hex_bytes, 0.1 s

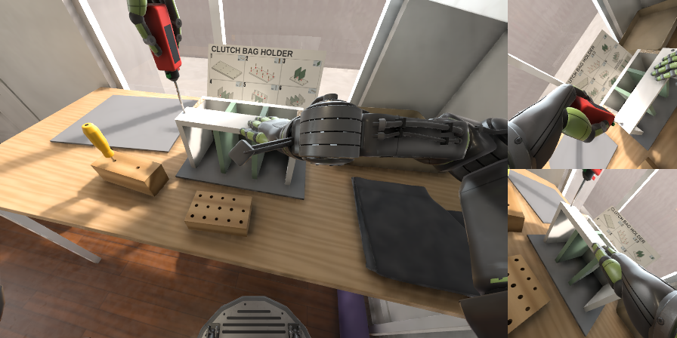R 30 303 312, -6 98 20, -30 -21 93, 30, tips 56 104 74, 27 143 97, 4 154 101, -18 145 97, -40 123 85. L -189 108 453, -5 100 4, -59 0 -81, 33, tips 30 -23 124, 19 -74 126, 3 -68 125, -12 -63 121, -28 -87 110. Base. Head 0 47. Camera 457, 0 73 68, 100 0 0

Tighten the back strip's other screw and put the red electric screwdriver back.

800800800800800800D81800800800800800800800800800800800800800800800800800800800800800D0E800800800800800800800800800800800800800800800800800800800800
